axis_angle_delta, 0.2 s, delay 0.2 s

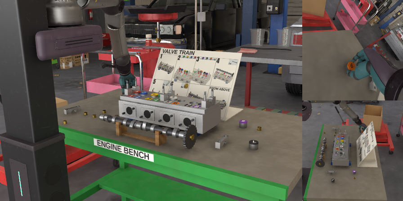R 686 291 25, 0 0 -100, 87 50 0, 15, tips 15 25 125, 15 68 126, 6 43 74, -10 40 66, -21 39 59. Base. Camera -714 -904 499, 78 57 -27, 58 -81 -3

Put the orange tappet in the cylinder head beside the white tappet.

position: -0.1 -0.2 2.1; rotation: -0.15 0.27 -0.95 0.3; gripper: 0.0; thumb: 0.1 1.1 -0.3; index: 0.2 -1.2 -0.3; middle: 0.0 0.0 -0.5; ring: 0.0 0.0 -0.4; little: 0.1 0.0 -0.4
base: 0.0 0.0 0.0
